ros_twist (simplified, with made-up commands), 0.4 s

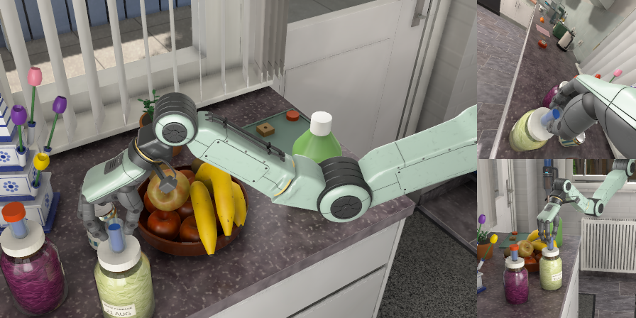R 381 727 254, 0 1 -100, 40 92 1, 24, tips 19 32 149, 32 75 150, 8 76 149, -13 51 68. Base. Camera -345 861 993, 68 -37 -63, -46 -89 2

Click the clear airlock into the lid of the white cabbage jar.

twist: {linear: {x: 0.000, y: -0.001, z: 0.017}, angular: {x: 0.00, y: 0.00, z: 0.00}}
gripper: {position: 0.011}
thumb: {thumb_x: -0.007, thumb_y: -0.060, thumb_z: 0.021}
index: {index_x: 0.006, index_y: 0.031, index_z: 0.012}
middle: {middle_x: 0.003, middle_y: 0.025, middle_z: 0.012}
ring: {ring_x: 0.000, ring_y: 0.000, ring_z: 0.000}
cmd_vel: {linear: {x: 0.000, y: 0.000}, angular: {z: 0.000}}
